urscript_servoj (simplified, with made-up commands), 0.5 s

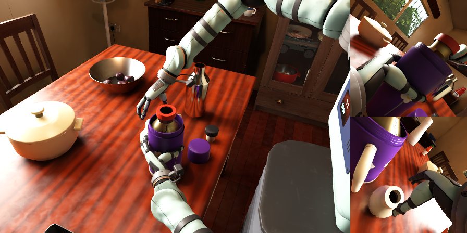R joints 89 51 -126 78 -6 17 94, 541 -220 130, 1 0 -100, 59 81 0, 81, tips 13 -9 104, 18 88 105, 3 88 105. L joints 19 3 -35 66 146 -27 -31, 447 -104 128, -4 -100 3, -100 4 0, 81, tips 13 13 102, 19 -97 98, 4 -97 100. Torso joints 329. Base. Camera 227 407 674, 28 -73 -63, -92 -38 4
right: servoj([1.5475, 0.8945, -2.1984, 1.3622, -0.1086, 0.2938, 1.6358])
right: rq_move(0)
right: set_thumb([0.013, -0.009, 0.104])
right: set_index([0.018, 0.088, 0.105])
right: set_middle([0.003, 0.088, 0.105])
left: servoj([0.3281, 0.0533, -0.6147, 1.1561, 2.5445, -0.4704, -0.5432])
left: rq_move(0)
left: set_thumb([0.013, 0.013, 0.102])
left: set_index([0.019, -0.097, 0.098])
left: set_middle([0.004, -0.097, 0.100])
set_torso([0.329])
set_base([0.000, 0.000, 0.0000])

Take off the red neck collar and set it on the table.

right: servoj([1.9978, 0.9348, -2.4869, 1.7148, 0.0713, 0.0836, 1.9550])
right: set_index([0.018, 0.089, 0.105])
right: set_middle([0.004, 0.088, 0.105])
left: servoj([0.3286, 0.0522, -0.6145, 1.1536, 2.5439, -0.4701, -0.5440])
left: set_thumb([0.011, -0.021, 0.105])
left: set_index([0.018, -0.080, 0.102])
left: set_middle([0.004, -0.080, 0.103])
set_base([0.000, 0.000, -0.0001])
